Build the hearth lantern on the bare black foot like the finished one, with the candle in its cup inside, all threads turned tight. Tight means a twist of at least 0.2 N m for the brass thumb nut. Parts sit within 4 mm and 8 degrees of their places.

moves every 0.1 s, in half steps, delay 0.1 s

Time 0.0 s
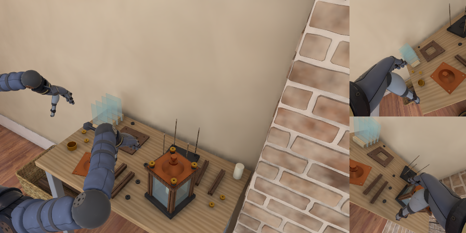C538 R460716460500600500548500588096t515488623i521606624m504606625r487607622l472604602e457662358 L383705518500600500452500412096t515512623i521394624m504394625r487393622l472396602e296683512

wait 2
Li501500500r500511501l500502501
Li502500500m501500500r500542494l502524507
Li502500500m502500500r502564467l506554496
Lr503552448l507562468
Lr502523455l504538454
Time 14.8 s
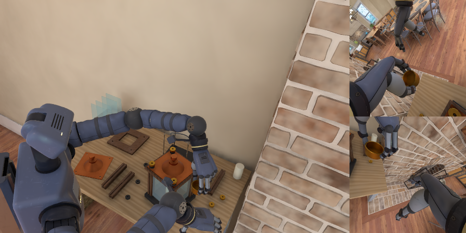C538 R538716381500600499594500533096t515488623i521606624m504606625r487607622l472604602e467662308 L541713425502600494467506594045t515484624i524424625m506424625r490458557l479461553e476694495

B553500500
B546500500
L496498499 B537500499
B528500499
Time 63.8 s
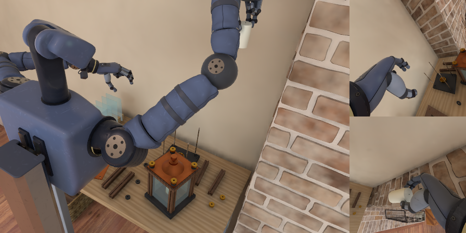C538 R561583484521596484576494565037t515520624i524572625m506572625r490542557l479540553e533591417 L451675528545588512414547478066t515494624i524413625m506413625r490459566l478461560e329653520

B481500500
L498498496 B467500500
R489490482503500500500 B462500500
R485488477 B468500500
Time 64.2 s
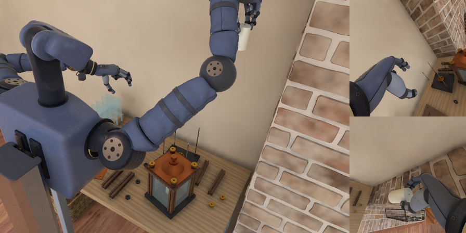C538 R559584481521596483576495565037t515520624i524572625m506572625r490542557l479540553e529591410 L449676523545589511414546478066t515494624i524413625m506413625r490459566l478461560e325653514

B482500500
hold
hold
hold
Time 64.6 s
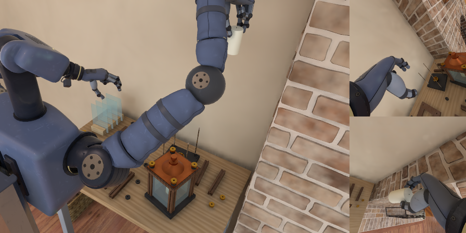C538 R550582467522597486575493565037t515520624i524572625m506572625r490542557l479540553e525591402 L442674511546588513415547479066t515494624i524413625m506413625r490459566l478461560e321653506

hold
hold
hold
hold
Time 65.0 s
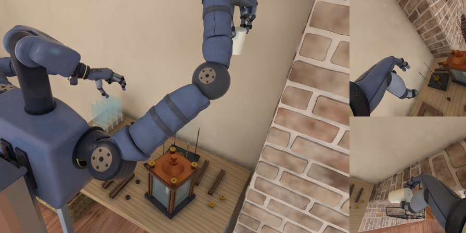C538 R554584472521597484576494565037t515520624i524572625m506572625r490542557l479540553e525591403 L444676515545589511414546478066t515494624i524413625m506413625r490459566l478461560e321653506

hold
hold
R506504512
hold
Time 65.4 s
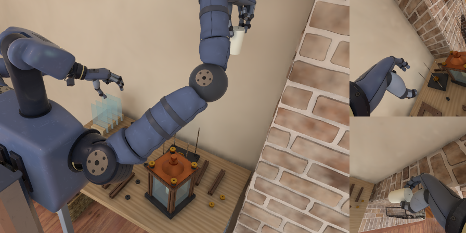C538 R552583470521597485576494565037t515520624i524572625m506572625r490542557l479540553e525591402 L443675513545588512414547478066t515494624i524413625m506413625r490459566l478461560e321653506

hold
hold
hold
hold
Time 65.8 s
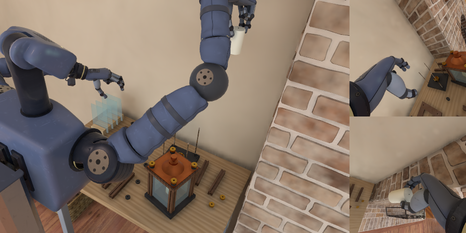C538 R552582470521597485576494565037t515520624i524572625m506572625r490542557l479540553e525591402 L443675513545588512414547479066t515494624i524413625m506413625r490459566l478461560e321653506

R506502505
R508502499
R511504488501498498500
R515506479503496500500
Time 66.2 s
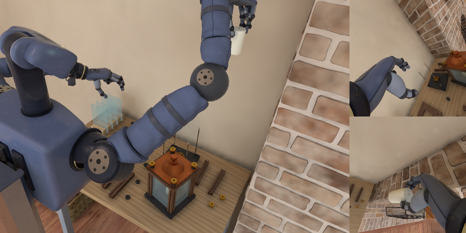C538 R553583470521597485576494565037t515520624i524572625m506572625r490542557l479540553e525591402 L443675514545588512414547478066t515494624i524413625m506413625r490459566l478461560e321653506

R523512472503494500500
R530518470504492498500
R537524467506490499500e529524447
R540528463506490499500e530528440
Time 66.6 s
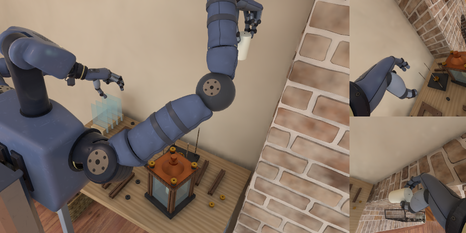C538 R559586464523597489572491569037t515520624i524572625m506572625r490542557l479540553e532596392 L443675513545588512414547478066t515494624i524413625m506413625r490459566l478461560e321653506

R543534455507488498500e532538434
R542542449508486499500e531546428
R543546445508484499500e529552424
R544554443508482499500e525560422
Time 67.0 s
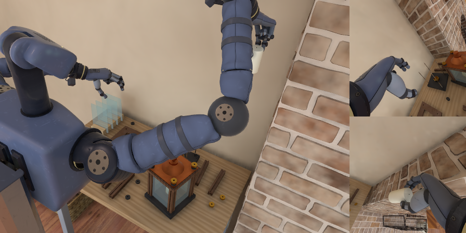C538 R567594456525597495566487574037t515520624i524572625m506572625r490542557l479540553e537603381 L443675514545588512414547478066t515494624i524413625m506413625r490459566l478461560e321653506

R543564442508482499500e519568417
R537572443508480499500e513576418
R530576443510478500500e506580418
R526582442510476500500e498584419
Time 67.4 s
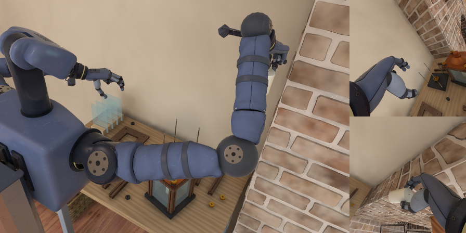C538 R576607444526596505555481582037t515520624i524572625m506572625r490542557l479540553e541618363 L443675513545588512414547478066t515494624i524413625m506413625r490459566l478461560e321653506

R519586444510474500500
R511594448510472503500
R509602454512472504500
R507612463513470502500
